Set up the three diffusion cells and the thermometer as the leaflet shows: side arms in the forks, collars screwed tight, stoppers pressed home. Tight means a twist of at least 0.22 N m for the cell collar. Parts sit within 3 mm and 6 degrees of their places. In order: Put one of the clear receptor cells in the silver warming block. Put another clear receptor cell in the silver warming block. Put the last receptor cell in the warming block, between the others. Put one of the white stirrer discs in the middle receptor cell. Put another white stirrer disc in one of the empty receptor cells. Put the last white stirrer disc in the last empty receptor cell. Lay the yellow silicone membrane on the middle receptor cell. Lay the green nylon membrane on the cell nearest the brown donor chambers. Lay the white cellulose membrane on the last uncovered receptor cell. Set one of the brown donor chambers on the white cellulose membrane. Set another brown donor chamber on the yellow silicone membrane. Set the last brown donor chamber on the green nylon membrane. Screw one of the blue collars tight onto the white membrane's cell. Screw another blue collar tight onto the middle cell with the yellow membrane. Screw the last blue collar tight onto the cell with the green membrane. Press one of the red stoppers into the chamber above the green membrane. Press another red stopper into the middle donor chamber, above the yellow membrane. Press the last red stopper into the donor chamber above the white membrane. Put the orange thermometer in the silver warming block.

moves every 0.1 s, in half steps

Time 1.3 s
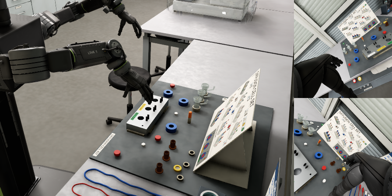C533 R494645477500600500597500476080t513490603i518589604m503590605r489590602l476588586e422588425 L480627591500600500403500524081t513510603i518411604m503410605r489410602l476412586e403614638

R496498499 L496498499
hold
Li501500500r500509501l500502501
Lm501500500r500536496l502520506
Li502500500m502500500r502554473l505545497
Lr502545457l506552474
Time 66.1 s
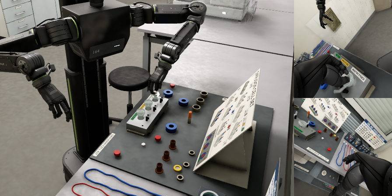C533 R424656464500600500582500443080t513490603i520589604m505590605r491539581l479545585e339624512 L512677542500600501564500577007t513471605i520456604m505449606r491464547l482465543e564607618

Rr501486465l504476460
Rl501496474
Rr500500496
Rt500502501i500495501m500497500r500500498l500500498 Lt498491497m499508496
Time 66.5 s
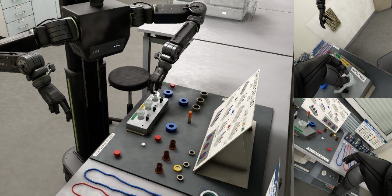C533 R424656464500600500582500443080t513489603i520589604m505590605r491533557l482533551e339624512 L512677542500600501564500577007t513471605i520456604m506449606r491464547l482465543e564607618

Rt500508501i500489501m500492500l500500499 Lt499497499m500503499
Rt500511501i500486501m500488500 Lt500501500i500499500m500499500
Rt500512501i500488500m500488500 Lt500501500i500498500
Rt500512500i500489500m500488500 Lt500502500i500497500m500498500
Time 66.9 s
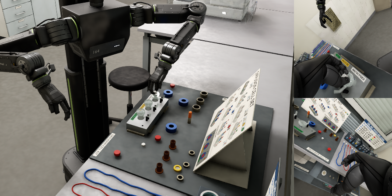C533 R424656464500600500582500443061t513501605i520573605m505577605r491533555l482533550e339624512 L512676542500600501564500577009t513472605i520454604m505448606r491464547l482465543e564607618

Rt500512500i500496500m500488500 Lt500503500i500497500m500497500
Rt500504500i500496500m500495500 Lt500506500i500493501m500494500r500500501l500500501
Rt500505500i500497500m500495500 Lt500511500i500489501m500489500r500501504l501502502
Rt500504500m500498500 Lt500512500i500490501m500489500r500501503l500501503
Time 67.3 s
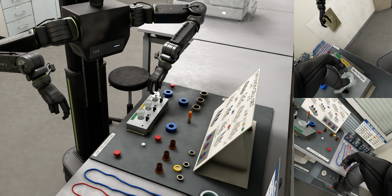C533 R424656464500600500582500443045t513510605i520568606m505568605r491533555l482533550e339624512 L512676542500600501564500577022t513478605i520446605m505441605r491465550l482466544e564607618

Rt501518497i500492499m500492498r500501498l501500498 Lt500512500i500492500m500490500r500501505l501502504
Rt500501500i500499500m500499500r500501500l501500500 Lt500504500i500497500m500500499r500501504l500501505
Lt500498500m500504500r500501504
Rr500500501l500500501 Lt500496500r500500502
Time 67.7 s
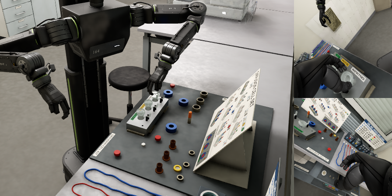C533 R424656464500600500582500443039t513514605i520566605m505566605r492534555l482533550e339624512 L512677542500600501564500577032t513484605i520441605m505439605r491466554l482468549e564607618

Lr500500501
R503500503 L502496501r500500501
R524506504500498500500 L518486498498498499500e499484508
R553516506500496500500 L541472498498494499500e495482520
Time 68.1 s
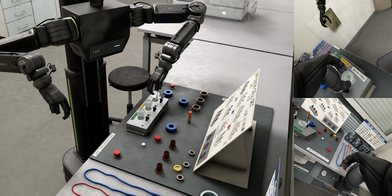C533 R425656464500600500582500443042t513512605i520566606m505566605r492534555l482533550e340623512 L513676541500600500563500577029t513481604i520441605m505440605r491466555l482468550e564606618

R586526509500488500500 L575460510500478500500
R612534513500482500500 L601454526500462500500
R629540514500474500500 L615452546500446500500
R636544517500468500500 L619452560500436500500
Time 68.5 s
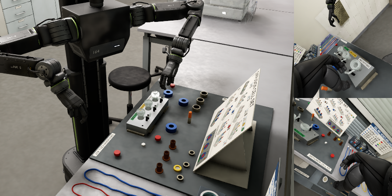C533 R442661465499600500587501451042t513512605i520566606m505566605r492534555l482533550e347615498 L528669545500600500547500588028t512481604i520441605m505440605r491466555l482468550e563605630

R638546518499466497500 L613456570500432500500
R641546516499462497500 L605458574500430500500
R641546516499462497500 L600462576501428498500
R641548516501462498500 L597462579501428498500
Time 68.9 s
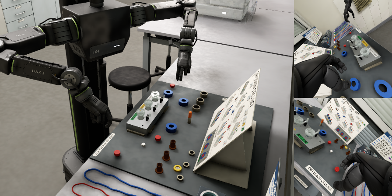C533 R463668467499600500595501469042t513512605i520566606m505566605r492534555l482533550e366605481 L544663555499600500513500599028t512481604i520441605m505440605r491466555l482468550e556608650

R641548516501462498500 L597464586501428498500
R641550516501462498500 L594464593501428498500e429544591
R641550516499466497500 L593466603501430498500
R637550515499470497500 L584468611501434498500
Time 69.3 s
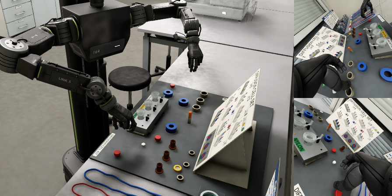C533 R484676469499600501599501487042t513512605i520566606m505566605r492534555l482533550e389603471 L559658569500600499476501597028t512481604i520441605m505440605r491466555l482468550e545614665

R622550514499476497500 L559478608500448500500
R602548511499484497500 L533488597501466498500
R569540508 L512494568501480498500
R537530505
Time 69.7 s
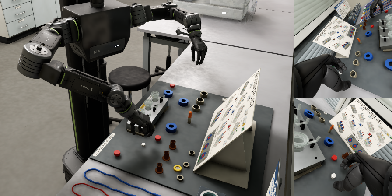C533 R499683471499600500600501496042t513512605i520566606m505566605r492534555l482533550e408606469 L565656583500600499458501591028t512481604i520441605m505440605r491466555l482468550e534621675

R515518501 L498498516
hold
L497498501502500501500
hold
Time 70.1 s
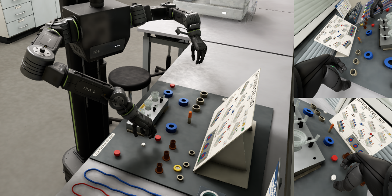C533 R500685471500600500600500496042t513512605i520566606m505566605r492534555l482533550e410608469 L565656584500600500457501590028t512481604i520441605m505440605r491466555l482468550e532621676

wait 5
R496500501
hold
hold
hold
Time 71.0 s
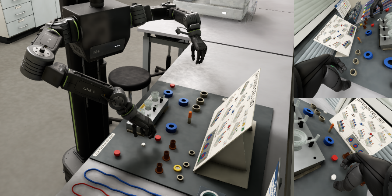C533 R500685471500600500600500496042t513512605i520566606m505566605r492534555l482533550e410608469 L565656584500600500457500591028t512481604i520441605m505440605r491466555l482468550e532621676

hold
R499514497t500507500i500495500m500495500
R499528496
R499544496i500495500m500495500
R499548497t500505500i500495500m500495500
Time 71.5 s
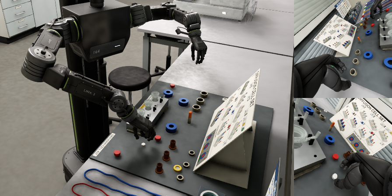C533 R500688470500600500600500496031t513518605i520561606m505562605r492534555l482533550e411610469 L565656584500600500457500591028t512481604i520441605m505440605r491466555l482468550e532621676

R498546499t501511498i500494499m500495499r500500499l500500499e515524501
R497538501t500501500i500498500m500498500r500499500e516516502
R497526501t500508498i500495499m500495499r500500499e511510500 Le500506500
Rt499497500i500501500m500500501r500500501
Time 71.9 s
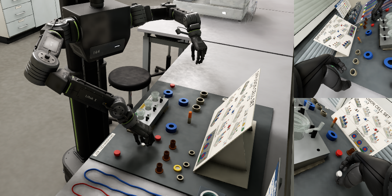C533 R500695470500600500600500496021t513523604i520557605m505557605r492533555l482533550e413613469 L565656584500600500458500591028t512481604i520441605m505440605r491466555l482468550e532621676

Rl500500501
Rm500502500
hold
Rt500499501
Rt500501500i500498500m500497500
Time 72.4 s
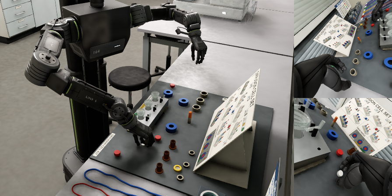C533 R500695470500600500600500496024t512521604i520558605m505558605r492534556l482533550e413613469 L565656584500600500457500591028t512481604i520441605m505440605r491466555l482468550e532622675

Rt500504500i500496500m500496500
Rt500505500m500496500
Ri500496500m500495500
Rt500503500i500496500m500496500
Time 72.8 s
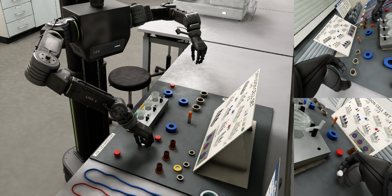C533 R500695470500600500600500496014t512526604i520553605m505552605r492534556l482533550e413613469 L565656584500600500457500591028t512481604i520441605m505440605r491466555l482468550e532622675

Rt500504500i500496500m500496500
Rt500504500i500496500m500495500
Rt500499500m500495500
Rt501503499i500499499m500499499r500500499l501500499
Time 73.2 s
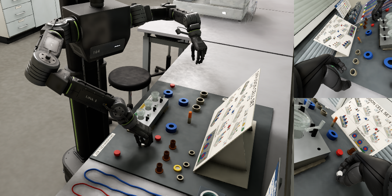C533 R500695470500600500600500496011t512526605i520550605m505549606r492534556l482533550e413613469 L565656584500600500457500591028t512481604i520441605m505440605r491466555l482468550e532622675

Rt501509497i499497499m500498498r500500498l501500498
Rt501514495i499496498m500497497r500500497
Rt501512496l500500498
R497496501i499494498m499495498r500500498l500500498
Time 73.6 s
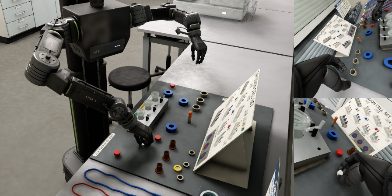C533 R500695470500600500600500496009t513529604i520551605m506550605r492534553l482533548e413613469 L565656584500600500457500591028t512481604i520441605m505440605r491466555l482468550e532622675

R497476509500496500500t501510497r500500498
R497454520500492500500r500500498l501500498
R494430547501482498500m500495498r500500498
R489418573501474498500
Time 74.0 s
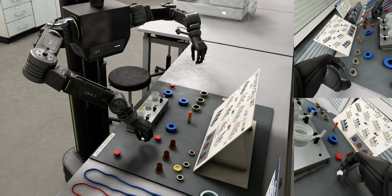C533 R500689474500600500600500501009t513529604i520551605m505549605r492533551l483533546e412610469 L565656584500600500458500591028t512481604i520441605m505440605r491466555l482468550e532622675

R487414595500464500500r500500498l500500498
R484418609500458500500e489452502
R483426619502456501500e499456504
R484434622502458501500r500501498l500501499
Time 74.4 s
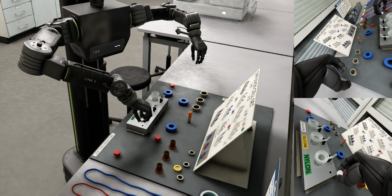C533 R498677489501600500598499522009t513529604i520551605m505549605r492533549l482533544e409603469 L565656584500600500457500591028t512481604i520441605m505440605r491466555l482468550e532622675

R484450615502466501500
R486466599502474501500
R490486569
R492500540
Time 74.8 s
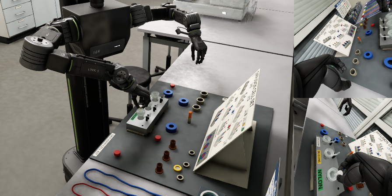C533 R497672503501600500594500534009t513529604i520551605m505549605r492534548l482534544e410600470 L565656584500600500457500591028t512481604i520441605m505440605r491466555l482468550e532622675

R496506518
hold
hold
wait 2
R500506500
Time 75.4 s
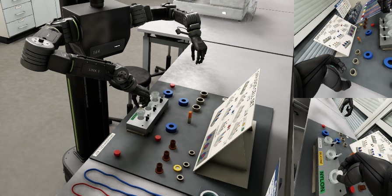C533 R497672505500600500594499535009t513529604i520551605m505549605r492534548l482534544e411600470 L565656584500600500458500591028t512481604i520441605m505440605r491466555l482468550e532622675

R502514501
R503522499
R500522500
R500518500t500510497i499493498r500501499l500501499
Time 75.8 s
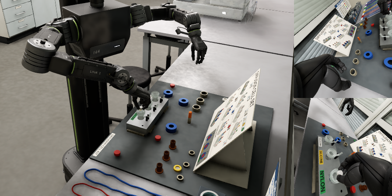C533 R497675505500600500594500535009t513529604i520551605m505549605r492534548l482534544e412602470 L565656584500600500457500591028t512481604i520441605m505440605r491466555l482468550e532622675

R497510501
hold
hold
Ri499494498r499501500
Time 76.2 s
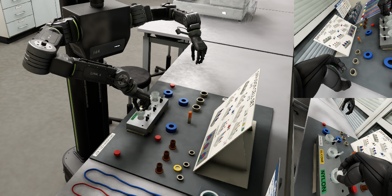C533 R497676505500600500594500535008t512528604i520550605m505549605r492535547l482535543e413603469 L565656584500600500458500591028t512481604i520441605m505440605r491466555l482468550e532622675

hold
Rt501508498i499496499m500497499r500501500
Rt500503500i500498500m500499500r501500500
Rt500499500i500501500m500501500
Rt500499500i500501500m500501500r500499500
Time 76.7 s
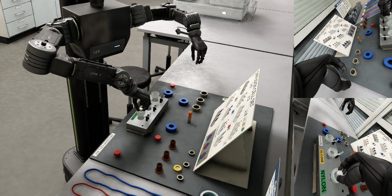C533 R497676505500600500594499535011t512527604i520551605m505550605r492536547l482535543e412603469 L565656584500600500457500591028t512481604i520441605m505440605r491466555l482468550e532622675

Rt500498499i500502499m500502499
Rt500498500i500503500m500503500
Rt500494500i500506500m500507500r500500501l500499501
Rt501489500i500511500m500512500r500498502
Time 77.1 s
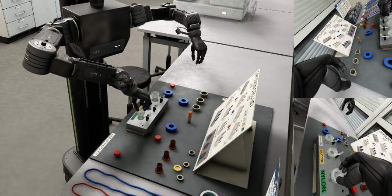C533 R497676505500600500594499535019t512523604i520556605m505555605r492535548l482535543e412603469 L565656584500600500457500591028t512481604i520441605m505440605r491466555l482468550e532622675

Rt501484500i500515500m500516500r500499505l500498504
Rt501484500i500516500m500516500l500499503
Rr500500503l501499505
Rm500506500r500500502
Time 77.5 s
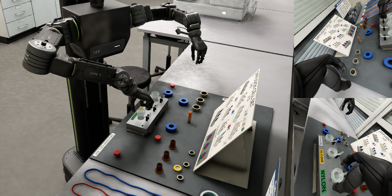C533 R497676505500600500594499535053t513507604i520573605m505572605r492534552l482533548e412603469 L565656584500600500457500591028t512481604i520441605m505440605r491466555l482468550e532622675

Rr500500502l501500503
hold
R498496499r500500502l500500501
R504482489
R515468471500504500500e503476503
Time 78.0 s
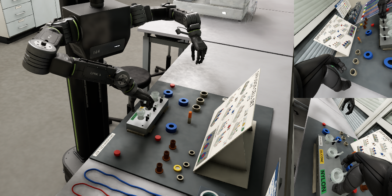C533 R497676504500600500594500535056t513505604i520573605m505573605r492534555l482533550e412602469 L565656584500600500457500591028t512481604i520441605m505440605r491466555l482468550e532622675

R532468439500514500500e508478503
R547476411500528500500e516484504
R559490389498540499500
R565500379498550499500
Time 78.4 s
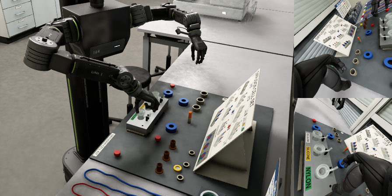C533 R503672493500600501597500525056t513505604i520573605m505573605r492534555l482533550e414600470 L565656584500600500457500591028t512481604i520441605m505440605r491466555l482468550e532622675

R566508375498556499500 L498498499
R567514373498560499500e555512507
R567518373498562499500e562516510
R567520373498564499500e567518514
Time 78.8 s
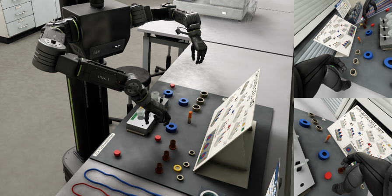C533 R514674474500600501600500496056t513505604i520574605m505573605r492534555l482533550e422602471 L565656584500600500457500591028t512481604i520441605m505440605r491466555l482468550e532622675

R566524375498562499500e579526518
R566526375496562499500
R566528375496558499500
R565532377496552499500
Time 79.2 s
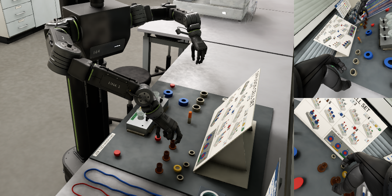C533 R524678456499600501593501464056t513505604i520574605m505573605r492534555l482533550e433606474 L565656584500600500457500591028t512481604i520441605m505440605r491466555l482468550e532622675

R558532391497540497500
R547534411497528497500
R530532441
R514528467498508499500
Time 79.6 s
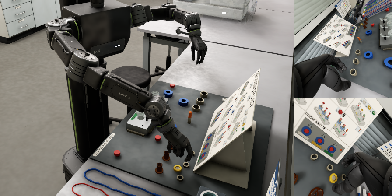C533 R533682441500600501586500449056t513505604i520574605m505573605r492534555l482533550e446616480 L565656584500600500457500591028t512481604i520441605m505440605r491466555l482468550e532622675

hold
hold
hold
R497502501
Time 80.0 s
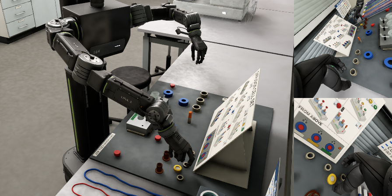C533 R533685439500600500585500448056t513505604i520574605m505573605r492534555l482533550e449619482 L565656584500600500457500591028t512481604i520441605m505440605r491466555l482468550e532622675

hold
hold
R495514502t500504500i500497500m500497500
R492528504t500506500i500495500m500495500
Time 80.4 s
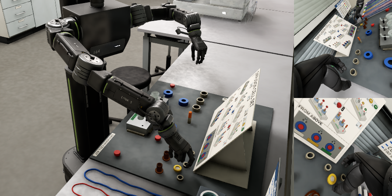C533 R533685439500600500585500447055t513506604i520573605m505573605r492534555l482533550e449620482 L565656584500600500457500591028t512481604i520441605m505440605r491466555l482468550e532622675

R490544505t500506500i500495500
R490550503t500505500i500495500m500495500
R492548504t500504500i500495500m500495500
R495540502t500504500i500498500m500498500
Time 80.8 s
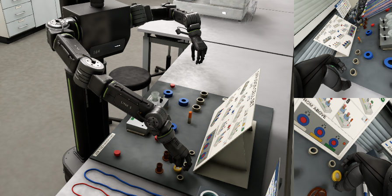C533 R533692439500600500585500447042t513512604i520567605m505567605r492534555l482533550e449624483 L565656584500600500457500591028t512481604i520441605m505440605r491466555l482468550e532622675

R495526502t500501500i500498500m500499500
Rt500502500i500498500m500499500
Rt500506500i500496500m500496500r500500499l500500499
Rt500502500i500499500m500499500r499500500l500499500
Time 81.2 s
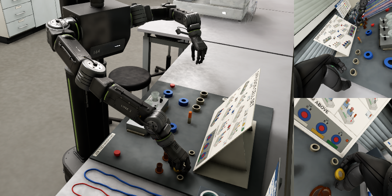C533 R532696439500600500585500447037t513515604i520565605m505564605r492534555l482533550e450627484 L565656584500600500457500591028t512481604i520441605m505440605r491466555l482468550e532622675

Rt500499500l500500501
Rr500500501l500500501
Rt500502500i500497500m500497500
Rt500504500i500495500m500495500
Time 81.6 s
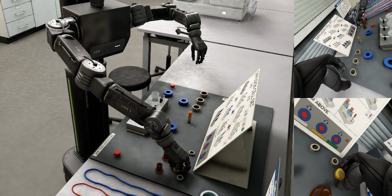C533 R532696439500600500585500447036t513515604i520564605m505564605r492533555l482533550e450627484 L565656584500600500457500591028t512481604i520441605m505440605r491466555l482468550e532622675

hold
Rt500504500i500494500m500496500
Rt500504500i500494500m500496500
Ri500494499m500496500
